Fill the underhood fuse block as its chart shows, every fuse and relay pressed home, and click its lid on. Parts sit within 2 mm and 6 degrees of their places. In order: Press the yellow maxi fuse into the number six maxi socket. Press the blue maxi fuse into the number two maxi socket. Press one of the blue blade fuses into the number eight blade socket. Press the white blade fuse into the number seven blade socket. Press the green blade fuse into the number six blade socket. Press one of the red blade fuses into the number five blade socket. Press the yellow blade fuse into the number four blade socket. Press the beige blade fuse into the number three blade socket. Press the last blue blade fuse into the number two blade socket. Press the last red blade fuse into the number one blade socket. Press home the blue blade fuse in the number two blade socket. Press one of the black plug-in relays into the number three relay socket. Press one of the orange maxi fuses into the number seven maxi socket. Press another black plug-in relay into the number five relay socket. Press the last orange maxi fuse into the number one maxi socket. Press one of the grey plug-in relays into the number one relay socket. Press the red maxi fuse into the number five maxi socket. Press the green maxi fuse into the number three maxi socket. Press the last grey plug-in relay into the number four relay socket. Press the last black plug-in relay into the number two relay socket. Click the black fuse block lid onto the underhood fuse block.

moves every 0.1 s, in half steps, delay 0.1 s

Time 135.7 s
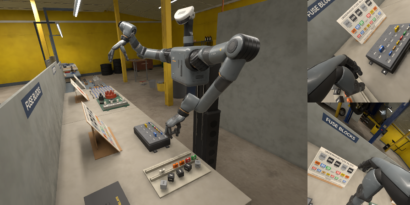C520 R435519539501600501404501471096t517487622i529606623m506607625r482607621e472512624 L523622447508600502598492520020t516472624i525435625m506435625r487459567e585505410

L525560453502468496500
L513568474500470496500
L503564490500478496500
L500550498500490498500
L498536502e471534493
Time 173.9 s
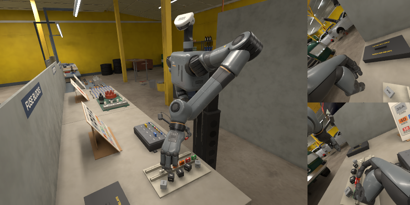C520 R538628443543545421410515459006t517529608i525559609m506544568r487542560e552603578 L510611375500600500539500592020t516472624i525435625m506435625r487459567e589507414

R500540502e500542500 L500540502e502542500
R500540502e500542500 L500540500e500542500
R500542500e500542500 L500540500e500540500
R500536500e498542500 L500534500e502538502
R500522500e496536500 L500522500e507530505
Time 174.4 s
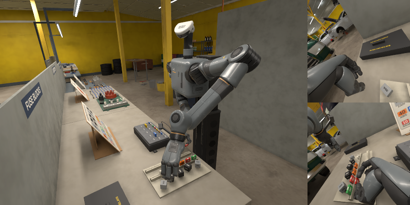C520 R538638443543545421410515459006t517529608i525559609m506544568r487542560e552614578 L510621375500600500539500592020t516472624i525435625m506435625r487459567e589518414

hold
hold
hold
hold
hold
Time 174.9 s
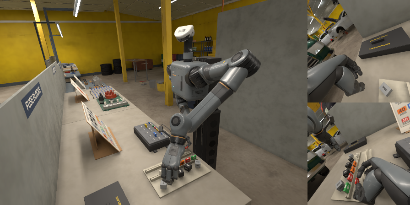C520 R538642443543545421410515459006t517529608i525559609m506544568r487542560e552619578 L509625375500600500539500592020t516472624i525435625m506435625r487459567e590522414

R500504500
R500510500500502500500e494502501
R500512500e490502501
R502514502502502498500e492502501
R502514502502502498500e494500501
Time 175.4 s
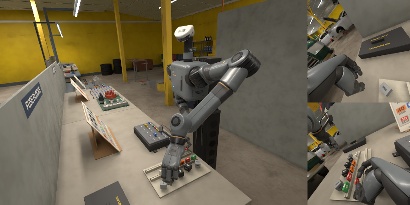C520 R538644443542545421409515460006t517529608i525559609m506544568r487542560e551619578 L509625375500600500539500592020t516472624i525435625m506435625r487459567e590522414

R502514500500502500500e494502499
R502510500500502500500e494502499
R500508500500502500500e492502499
R500504500e494500499
Re498500500
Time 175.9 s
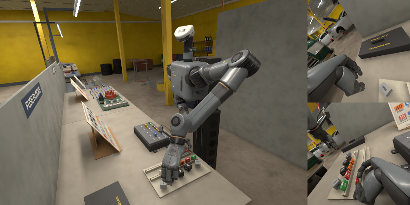C520 R538647443541545421409516462006t517529608i525559609m506544568r487542560e549619578 L509625375500600500539500592020t516472624i525435625m506435625r487459567e590522414

hold
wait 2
Re490502501
R500502500e482504500
Re480502500
R500502500
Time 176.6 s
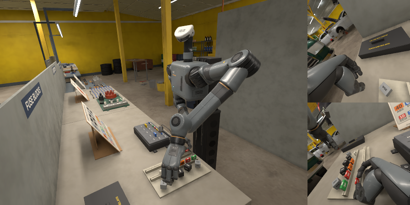C520 R538647443541545420409516462006t517529608i525559609m506544568r487542560e547620578 L510625375500600500539500592020t516472624i525435625m506435625r487459567e590522414

R500504500
hold
R500502500
R500502500
hold
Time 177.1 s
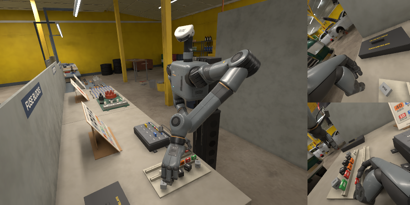C520 R538648443541545420409516462006t517529608i525559609m506544568r487542560e546620578 L510625375500600500539500592020t516472624i525435625m506435625r487459567e590522414

R500502502
R500504502
hold
R500502500
R500504500
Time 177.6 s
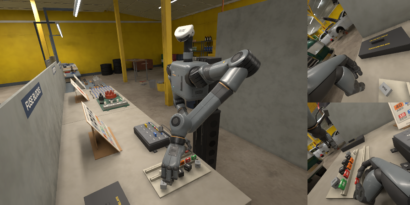C520 R538649443541545420409516462006t517529608i525559609m506544568r487542560e546620578 L509625375500600500539500592020t516472624i525435625m506435625r487459567e590522414

hold
R498502500
R498502500
R500504502
R500504502
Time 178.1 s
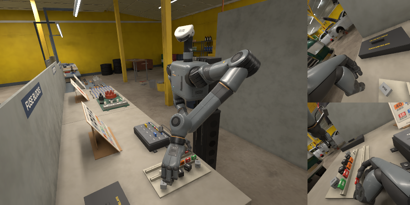C520 R538649443541545420409516462006t517529608i525559609m506544568r487542560e546620578 L509625375500600500539500592020t516472624i525435625m506435625r487459567e590522414

Re496502500
R498502500t502502499m500500501r500499501
R498504500
hold
R500500500t501503499i500497498
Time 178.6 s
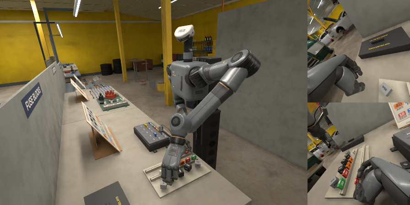C520 R538650443541545420409516462006t517529608i525559609m506544568r487541560e546620578 L509625375500600500539500592020t516472624i525435625m506435625r487459567e590522414

Rm500500499r500501499
Rt500504499i499495498m500500498
hold
Rr500500499
hold
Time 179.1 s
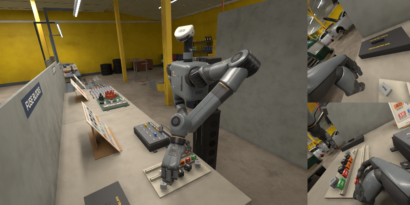C520 R538650443541545421409516462006t517529608i525558609m506544567r487542560e546620578 L509625375500600500539500592020t516472624i525435625m506435625r487459567e590522414

Ri500497498
Rt500501499i500499499
Rt500499500i500501500r500500501
hold
R500498500t500497500i500502500
Rt500497500i500503500
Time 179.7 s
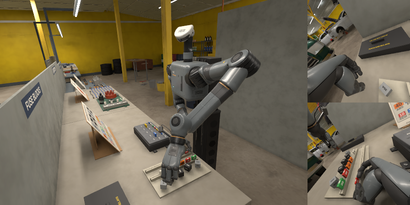C520 R538650443541545421409516462006t517529608i525559609m506544567r487541560e546620578 L509625375500600500539500592020t516472624i525435625m506435625r487459567e590522414

R500500500t500495500i501507500m500500501
Rt500497500i501507500m500500504r500499503
Rt500499500m500500506r500499505
Rt500501500m500500506r500499506
Rt500502500m500500504r500500506
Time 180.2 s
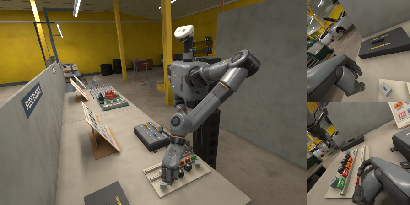C520 R538650443541545421409516462015t517524608i526567609m506544570r487540562e546620578 L509625375500600500539500592020t516472624i525435625m506435625r487459567e590522414

hold
Rm500500501r500500503
Rm500500501
hold
Rr500501501
R500494500e502492500 L500492500e500492500
R500480500r500501500e502478500 L500478500e500478500
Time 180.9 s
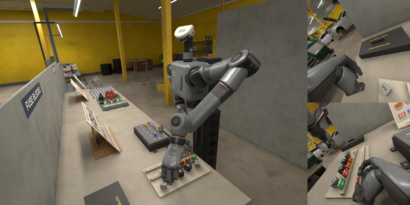C520 R538650443540545421409516462013t517526608i526567609m506544575r487540568e546620578 L510625375500600500539500592020t516472624i525435625m506435625r487459567e590522414

R500462500e500464500 L500462500e500464500
R500450502r500500498e498458502 L500452502e502456502
R500444502e498458502 L500446502e504454504
R500452500e500458500 L500452500e502456502
R500458500e500458500 L500458498e500458500
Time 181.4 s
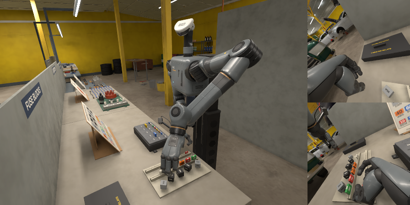C520 R538638443541545420409516462013t517526608i526567609m506544575r487541567e546611579 L509613375500600500539500592020t516472624i525435625m506435625r487459567e591513415

R500460500e500458500 L500460498e500460500
R500460500e500458500 L500460500e500460500
R500460500e500458500 L500460502e498458500
R500466500e502458498 L500468502e496460496
R500480500e504468498 L500482500e494474497
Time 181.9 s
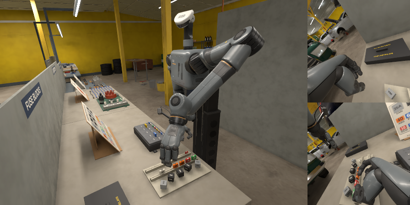C520 R538627443541545420409516462013t517526608i526567609m506544575r487541567e546600579 L509603375500600500539500592020t516472624i525435625m506435625r487459567e591501415

Re502488500
L500500500
hold
hold
R496498502
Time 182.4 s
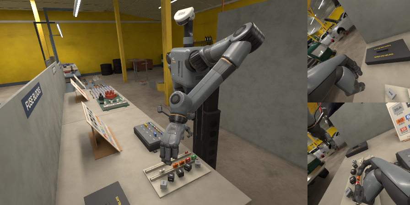C520 R538626443541545420409516462013t517526608i526567609m506544575r487541567e546596578 L509601375500600500539500592020t516472624i525435625m506435625r487459567e590498414

R477488509502502504500
R453476515507502507500
R430464524511502509500
R413454530514504513500e426502519
R399446534516504514500
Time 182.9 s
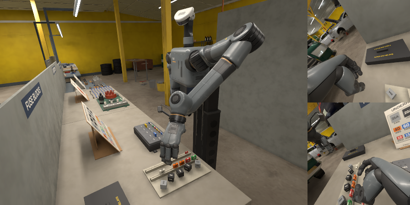C520 R529622446537550422408513464013t517526608i526567609m506544575r487541567e539597581 L510601375500600500539500592020t516472624i525435625m506435625r487459567e590498414

R391444537518504516500
R392442539518504516500
R394442542518504518500e427488512
R397442548518504518500e427484516
R398442556518506516500e432482520
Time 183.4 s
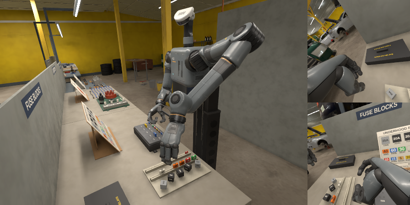C520 R500607457526567430405505469013t517526608i526567609m506544575r487541567e519595585 L509601375500600500539500592020t516472624i525435625m506435625r487459567e590498414

R400442562516506516500e438478525
R407444565516504516500e443476529
R410444573518504518500e446472534
R414444578518504518500e450470538
R419444582518504516500e455468543
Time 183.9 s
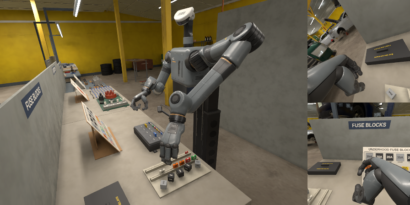C520 R470591476510581442404493473013t517526608i526567609m506544575r487541567e502589593 L509601375500600500539500592020t516472624i525435625m506435625r487459567e590498414

R421446586518506516500e461466547
R424446589518506516500e465464550
R426448591518504516500e470462554
R428448591518504518500e474458555
R428448591518504518500e478456555
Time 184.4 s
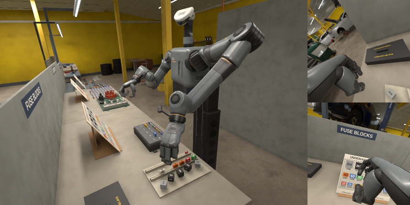C520 R451578498497589455405484475013t517526608i526567609m506544575r487541567e492580606 L509601375500600500539500592020t516472624i525435625m506435625r487459567e590498414

R428448591516504516500e484456554
R426448591516506516500e488454554
R426448591518506516500
R426448591518506518500
R428448591518504518500
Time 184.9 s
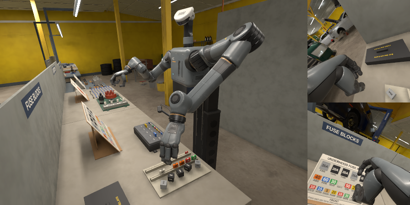C520 R428563526479594471407472475013t517526608i526567609m506544575r487541567e488567621 L509601375500600500539500592020t516472624i525435625m506435625r487459567e590498414

R428450589518504516500
R433454582516504514500
R440458573514504515500
R453466560511504511500e503468526
R465476544509504509500
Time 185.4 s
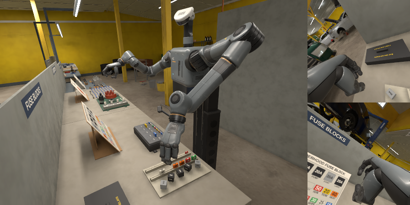C520 R411551546467593485411464473013t517526608i526567609m506544575r487541567e489557631 L509601375500600500539500592020t516472624i525435625m506435625r487459567e590498414

R481486524
hold
R500500500
hold
hold
L496502504500502500500
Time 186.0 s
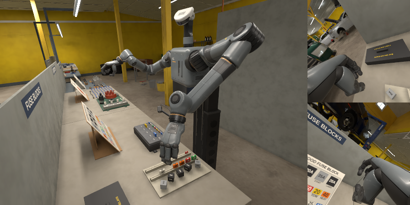C520 R406548552463592489412461473013t517526608i526567609m506544575r487541567e489553633 L509601375500600500539500592020t516472624i525435625m506435625r487459567e590498414

L487506510498506498500
L476510521497512494500
L463516532495518493500
L451524546495522493500
L442530559495528493500
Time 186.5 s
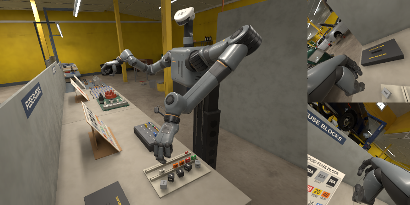C520 R406548552463592489412461473013t517526608i526567609m506544575r487541567e489553633 L503604380504600497549501587020t516472624i525435625m506435625r487459567e587500412

L434534576495532494500
L428538593496534496500e451554477
L428538607496536498500e455568479
L431538619498534500500e460582482
Re500498500 L430530627499532506500e461594490
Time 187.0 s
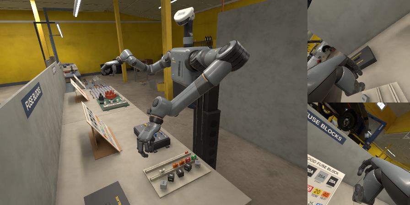C520 R406548552463592489412461473013t517526608i526567609m506544575r487541567e489553633 L485614404506599492573501568020t516472624i525435625m506435625r487459567e574513406

L437524632501528510500e468606500
L444512627504522514500e481614510
L451500614506512515500e492620521
L461488595508504517500e506620532
L472478570508494519500e519616544
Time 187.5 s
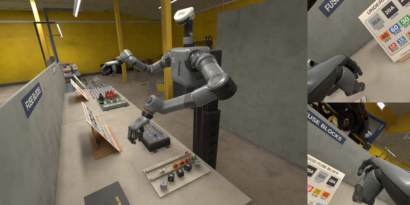C520 R406548553463592489412461473013t517526608i526567609m506544575r487541567e489553633 L468618437494600494584508553020t516472624i525435625m506435625r487459567e567542407

L486476540508484517500e530612555
L499476510508476513500e540606566
L514482482505470509500e547596575
L531488458505464506500e552582581
L548498442504460500500e554568582
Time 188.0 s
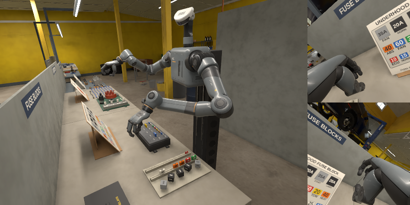C520 R406548553463592489412461473013t517526608i526567609m506544575r487541567e489553633 L467612442483599498571514570020t516472624i525435625m506435625r487459567e575571423

L563506434502458496500e552556583
L575514433501458492500e549544579
L581518436501460490500e545534573
L582520442501462490500e538524566
L577520453501468488500e531518557
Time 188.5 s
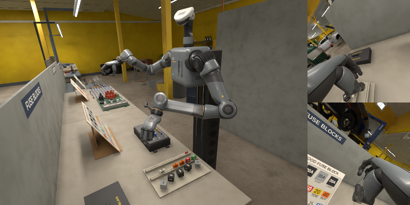C520 R406548552463592489412461473013t517526608i526567609m506544575r487541567e489553633 L487614424490599496540508591020t516472624i525435625m506435625r487459567e589585444

L566516464501474488500e523512546
L550512476499482490500e516506532
L531508486499488494500e510504519
L513504494e503502510
hold
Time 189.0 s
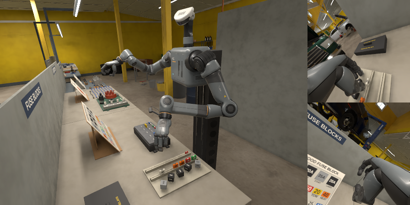C520 R406548552463592489412461473013t517526608i526567609m506544575r487541567e489553633 L502618417499600495522505597020t516472624i525435625m506435625r487459567e596588456

hold
L500500500
L500500500
L504500504500498500500m500501500
L522506518500490500500t501491498i500504499m500505498r500500499
L544512531498478500500t500498500i500502500m500502500r500501500
L564518545498468500500t501488497i500506499m500506498r500500499
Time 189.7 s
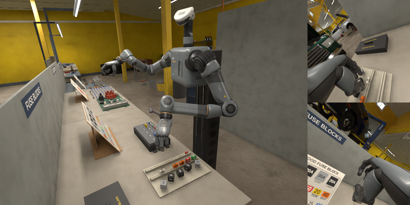C520 R406548552463592489412461473013t517526608i526567609m506544575r487541567e489553633 L503618417499600495521505598019t516471624i525435625m506435625r487459567e597588458

L577520556498462500500t500503501i500499501m500499501r500500501e543494559
L583524561498460500500t500503501e545488563
L584526563498458498500e544482567
L583530561498458498500e540478570
L579538557498458498500e534478567
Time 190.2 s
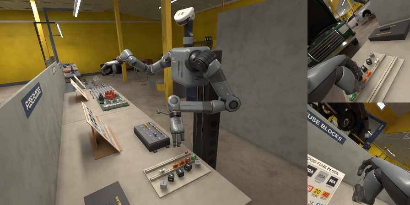C520 R406548553463592489412461473013t517526608i526567609m506544575r487541567e489553633 L524624433501600492485508599014t517469623i525437625m506438625r487460567e608585474

L564548545498462498500
L544554531498470498500
L522554516500478498500
L507544505502486498500e488508497
L500524500e494506485
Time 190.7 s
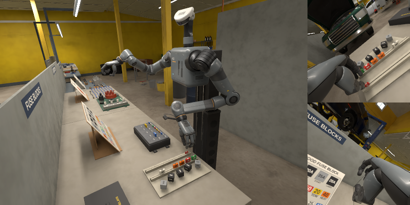C520 R406548553463592489412461473013t517526608i526567609m506544575r487541567e489553633 L538636443504599491456510589015t517469624i525437625m506437625r487460567e613582488

hold
hold
hold
L500512500
L500524498e500502484
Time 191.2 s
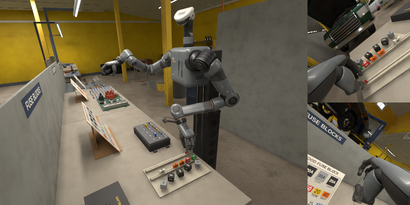C520 R406548552463592489412461473013t517526608i526567609m506544575r487541567e489553633 L539639443505600492454510588015t517469624i525437625m506437625r487460567e612582486

L500526498e501502474
L500520498e501502476
L502512498e500500486
hold
hold
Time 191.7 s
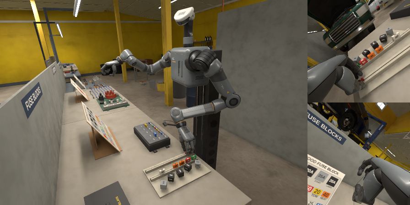C520 R406548552463592489412461473013t517526608i526567609m506544575r487541567e489553633 L539644443505600491454510588015t517469624i525437625m506437625r487460567e612583481

hold
L500502500t500497500i500504500m500503500
L500504500t500494500i499506500m500505500
Li499507500m500505500
Lt500495500i499507500m500505500
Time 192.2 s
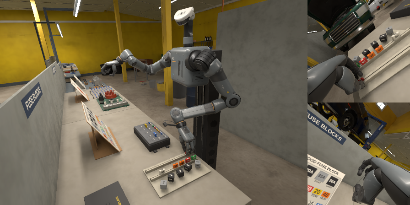C520 R406548552463592489412461473013t517526608i526567609m506544575r487541567e489553633 L539645443505600492454510588010t517467624i525439625m506440625r487460567e612583481

Lt500495500i499507500m500505500
Lt500495500m500506500
Lt501491497i499507497m500504498r500500499
L500500500t504472487i499516492m500512492r500500497
L500488500t507457473i498524486m500520486
